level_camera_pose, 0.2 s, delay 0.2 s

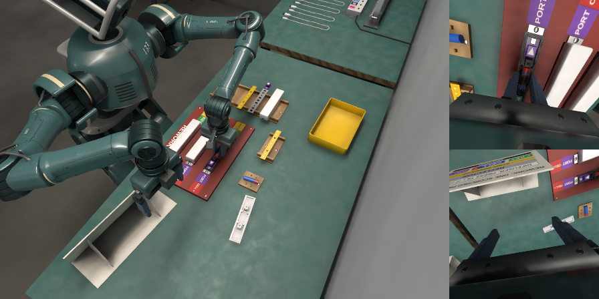R -156 688 394, 0 100 0, 56 0 83, 110. L -27 887 676, -1 100 0, -87 -1 49, 23. Base. Camera 1682, -1 79 61, 100 1 0
R461672349500600500556500583110 L493722419499600500413499549023 B500500500

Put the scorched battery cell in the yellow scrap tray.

L493723419500600500413499549023
